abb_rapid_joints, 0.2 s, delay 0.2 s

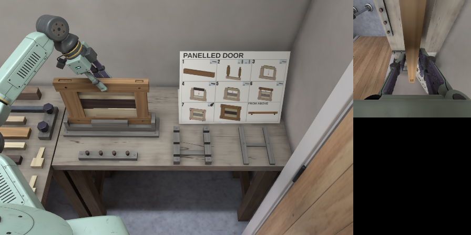R joints -37 112 77 74 51 94 -126, 765 -135 279, -7 -42 -91, 98 -18 0, 32. Torso joints 618. Base. Camera 2 -228 1078, 58 -13 -81, -18 -98 2
MoveAbsJ [-37.0,112.1,76.7,74.0,50.6,93.6,-126.3], vmax, fine, tool0;
g_MoveTo 31.8;
Set_torso [618.4];
Set_base [0.0,0.0,0.0];

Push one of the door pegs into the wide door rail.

MoveAbsJ [-35.2,114.7,75.7,69.2,49.1,97.0,-125.8], vmax, fine, tool0;
g_MoveTo 43.8;
Set_base [0.2,-0.3,0.0];
